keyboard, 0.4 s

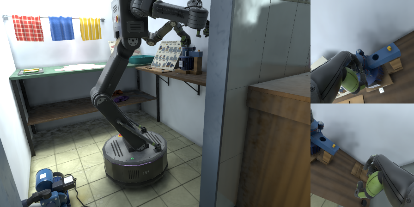R 323 -9 1331, 0 100 0, 87 0 50, 23, tips 17 21 106, 17 73 107, 6 44 74, -10 40 66, -21 39 60. L 244 59 1575, 0 100 0, -80 0 -60, 4, tips 17 -33 107, 19 -60 108, 6 -44 74, -10 -40 66, -22 -39 59. Base. Camera 1027, -1 32 95, 100 3 0

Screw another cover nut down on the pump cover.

R> a1 w1 L> d1 f1 w1 e39 j1 x4 thumb 1 -7 -3 index 1 8 -2 middle 0 0 -4 ring 0 0 -4 little 1 0 -3
